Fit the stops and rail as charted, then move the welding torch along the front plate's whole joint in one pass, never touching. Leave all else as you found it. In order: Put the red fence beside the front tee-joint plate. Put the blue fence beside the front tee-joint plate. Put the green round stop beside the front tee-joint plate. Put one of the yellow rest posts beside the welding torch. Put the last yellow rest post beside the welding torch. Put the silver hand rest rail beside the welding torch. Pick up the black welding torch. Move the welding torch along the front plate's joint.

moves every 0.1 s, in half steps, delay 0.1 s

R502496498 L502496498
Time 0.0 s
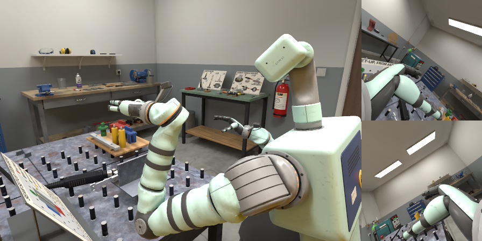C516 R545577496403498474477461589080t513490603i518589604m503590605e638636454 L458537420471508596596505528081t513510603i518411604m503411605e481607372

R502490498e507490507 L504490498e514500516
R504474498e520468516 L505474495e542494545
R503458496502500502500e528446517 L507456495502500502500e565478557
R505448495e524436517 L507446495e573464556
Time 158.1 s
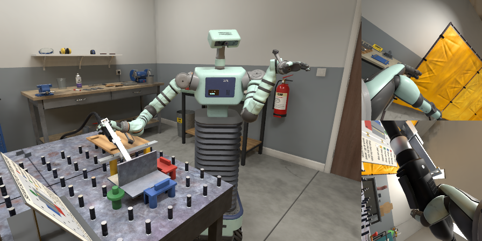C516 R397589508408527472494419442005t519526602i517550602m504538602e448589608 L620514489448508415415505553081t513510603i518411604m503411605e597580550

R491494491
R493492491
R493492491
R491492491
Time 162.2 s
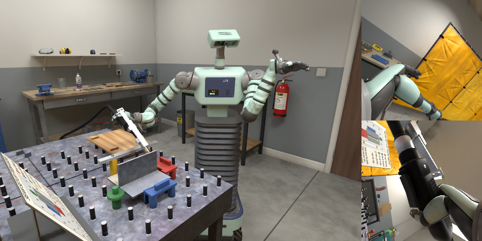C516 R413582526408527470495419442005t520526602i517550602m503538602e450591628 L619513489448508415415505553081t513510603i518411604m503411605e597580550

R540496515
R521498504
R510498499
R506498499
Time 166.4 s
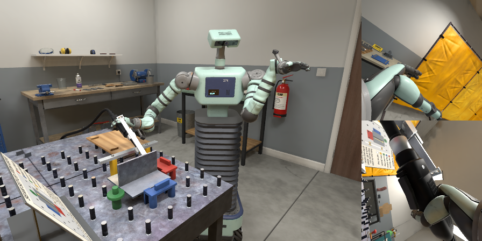C516 R410588521408526470496419441006t517526602i518551603m504538602e450592623 L620514489448508415415505553081t513510603i518411604m503411605e597580550

R493492491
R493490491
R493490489
R493490489
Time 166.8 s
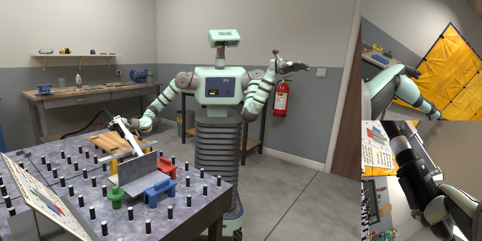C516 R407588518408526470496419441006t518526602i518551603m504538602e450592620 L620514489448508415415505553081t513510603i518411604m503411605e597580550

R493490489i499495498
R495490489
R495492491
R493490491t500526489i500497499
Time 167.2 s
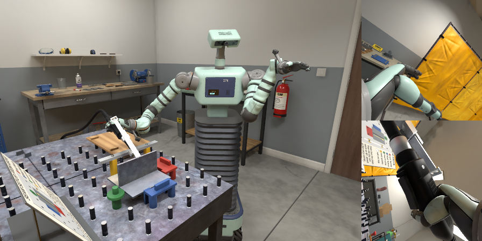C516 R405589515408526470496419441005t517526602i517550602m504538602e449591618 L620514489448508415415505553081t513510603i518411604m503411605e597580550

R491490489
R493490489
R493490489
R493490491
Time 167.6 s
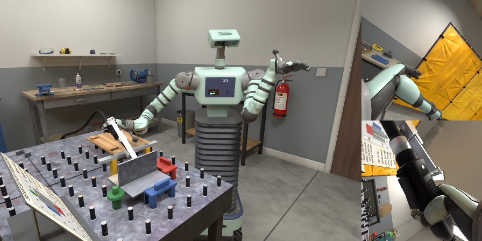C516 R402588512408526470496419441005t518526602i517549602m504538602e448590614 L620514489448508415415505553081t513510603i518411604m503411605e597580550

R493492491
R493490489
R493490489
R493490489
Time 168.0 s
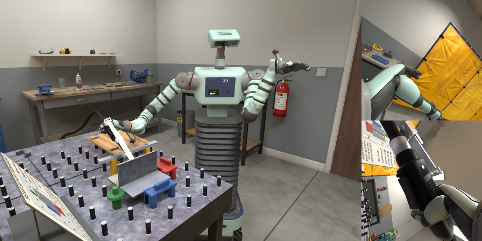C516 R399589509408526470496419441005t518526602i517549602m504538602e448590612 L620514489448508415415505553081t513510603i518411604m503411605e597580550

R495490491
R500490496
hold
hold
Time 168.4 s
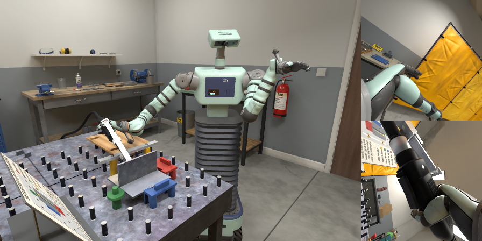C516 R397589507408526470496419441005t518526602i517550602m504538602e448589609 L620514489448508415415505553081t513510603i518411604m503411605e597580550

R500490496t500526489i500498500
R493490491
R493492489e495490478
R493492489e495490478
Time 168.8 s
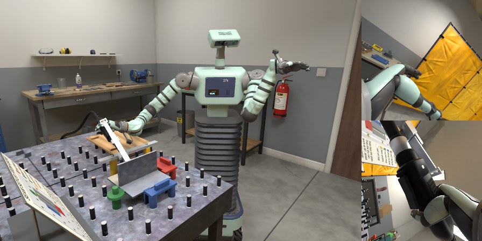C516 R396589506408526470496419441005t518526602i517550602m504538602e448589607 L620514489448508415415505553081t513510603i518411604m503411605e597580550

R493490489e497494478
R493490491e500496480
R495490489e499494478
R495490489
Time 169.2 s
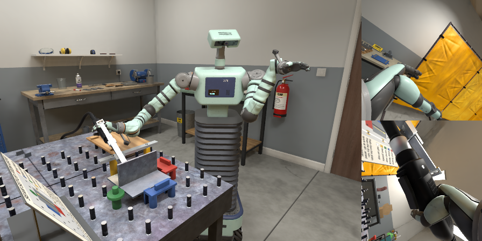C516 R393589502408526470496419441005t518526602i517550602m504538602e447587603 L620513489448508415415505553081t513510603i518411604m503411605e597580550

R493490491
R493490489
R493490489
R493490489
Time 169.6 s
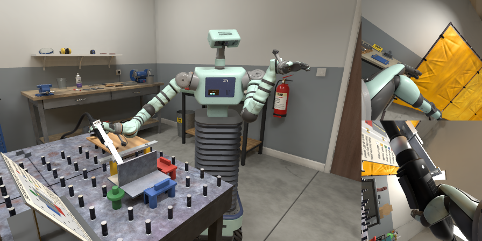C516 R390589500408526471496419441005t518526602i517550602m504538602e447586600 L620514489448508415415505553081t513510603i518411604m503411605e597580550

R493490491
R493490491
R493490489
R493490489
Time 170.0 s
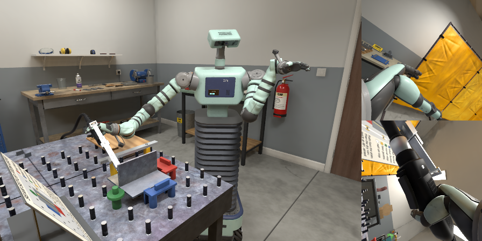C516 R387589497408526471496419441005t518526602i517550602m504538602e447584597 L620514489448508415415505553081t513510603i518411604m503411605e597580550

R493490489
R493490489
R493490489
R493490491
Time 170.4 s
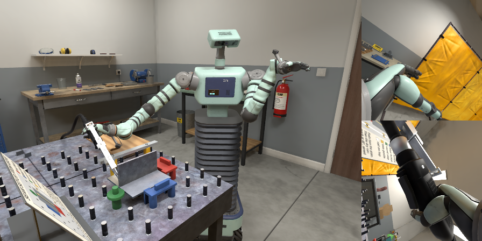C516 R384589494408526470496419441005t518526602i517550602m504538602e447583593 L620514489448508415415505553081t513510603i518411604m503411605e597580550

R493490491
R493490489
R493490489
R495490491
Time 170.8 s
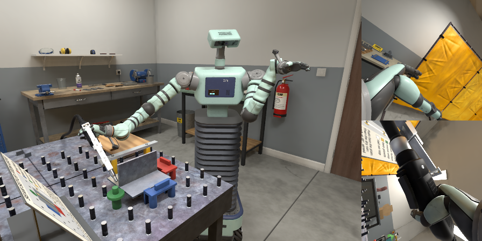C516 R381589491408526470496419441005t518526602i517550602m504538602e448581588 L620514489448508415415505553081t513510603i518411604m503411605e597580550

R499490494
hold
hold
hold
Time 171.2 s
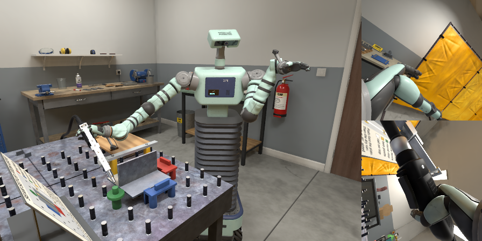C516 R380589490408526470496419441005t518526602i517550602m504538602e448580585 L620514489448508415415505553081t513510603i518411604m503411605e597580550

hold
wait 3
R493474513
R477458527
R463444545505500493500
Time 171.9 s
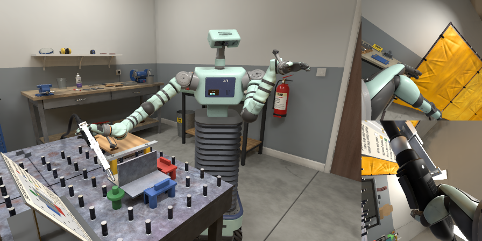C516 R378587491408526470496419441005t518526602i517550602m504538602e447579586 L620514489448508415415505553081t513510603i518411604m503411605e597580550

R457436560510498487500
R462434569513496478500e446450571
R470440570517496472500e446430573
R476446567520496469500e452414568
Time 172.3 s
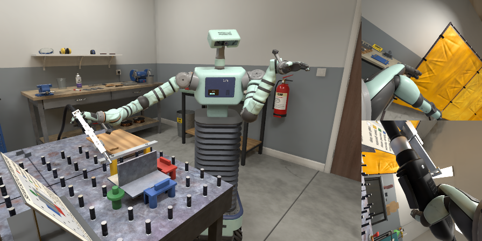C516 R368576506414541472486426434005t519526602i517550602m504538602e435568604 L619513489448508415415505553081t513510603i518411604m503411605e597580550

R480450565522496469500t498526490i500494498m500494497e457394560
R482456565522496469500e466376552
R482458567522496469500e479356545
R482458571522496469500e493350529
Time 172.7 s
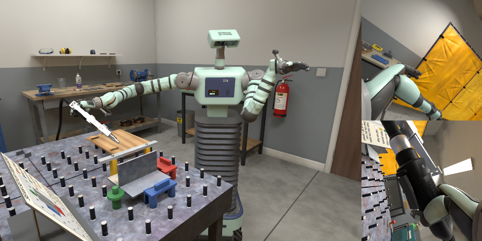C516 R363569520426562477476442422005t519526602i517549602m505539603e428544617 L619514489448508415415505553081t513510603i518411604m503411605e597580550

R483460573522496469500e507350511
R493468557519496472500
R501474542515496476500
R502478536513498478500
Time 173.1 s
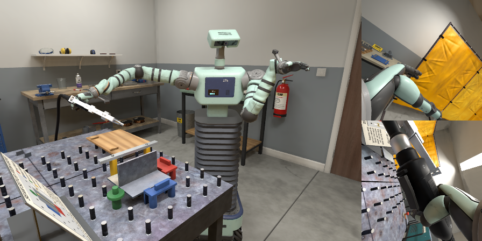C516 R359566533440578483469458414005t519526602i517549602m505539603e430522621 L619513489448508415415505553081t513510603i518411604m503411605e597580550

R497478545515498478500
R495478559517496474500e496510521
R498484567516492470500e495528527
R504490568516490468500e494532517
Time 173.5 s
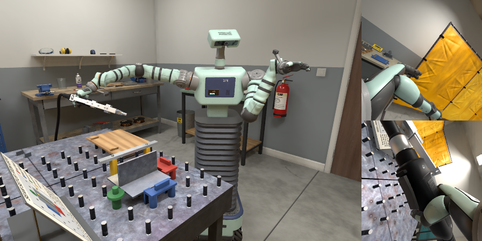C516 R358564543455589491467474409005t518526602i517549602m505539603e430523627 L620514489448508415415505553081t513510603i518411604m503411605e597580550

R510498567516488468500e495526509
R514506565514488466500e498520504
R520516564512490466500e496516500
R524528564510490467500e498522504
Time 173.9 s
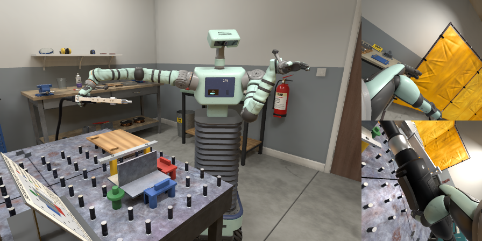C516 R360569557478597497472491405005t518526602i517549602m505539603e429529630 L620514489448508415415505553081t513510603i518411604m503411605e597580549

R530540561508488465500e498526502
R537550560506488465500e497530506
R543560557504490465500e499538512
R547566553502492464500e501546510
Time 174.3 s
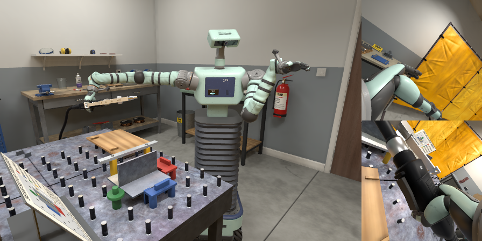C516 R367582569502600500480500402005t516526602i517549602m505539603e429536634 L619513489448508415415505553081t513510603i518411604m503411605e597580550

R550570548500492466500e503558512
R552572544498494468500t503525490m499492496
R553572540496494468500e509570509
R553570536496496470500
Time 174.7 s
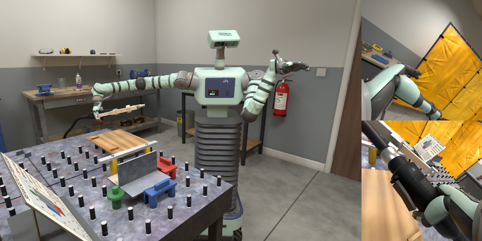C516 R377597577522598500485503401005t514527602i517549602m504539603e430546637 L620514489448508415415505553081t513510603i518411604m503411605e597580549

R546558531497498474500
R535540524498498480500t506525490i500494498
R524520513499498488500
hold
